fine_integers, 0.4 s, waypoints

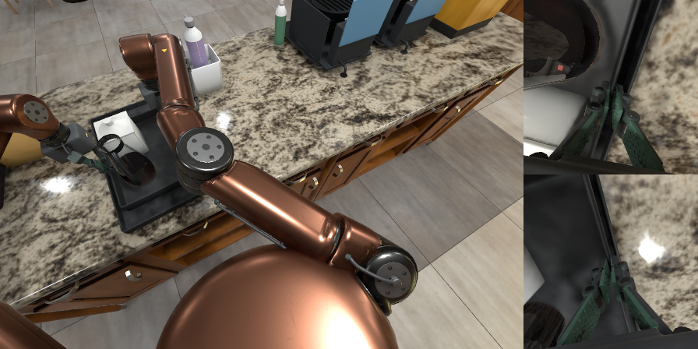R 757 -6 65, -1 0 -100, 6 -100 0, 4. L 704 247 46, 1 -10 -100, -6 99 -10, 6. Camera 163 -30 644, 42 -23 -88, -47 -88 0
75700,-573,6521,31362,900,-141,429,70416,24744,4589,-880,31253,-1508,591

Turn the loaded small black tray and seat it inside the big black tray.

75628,-599,5458,31363,1019,13,1,70275,24766,3671,-997,31345,-1973,0
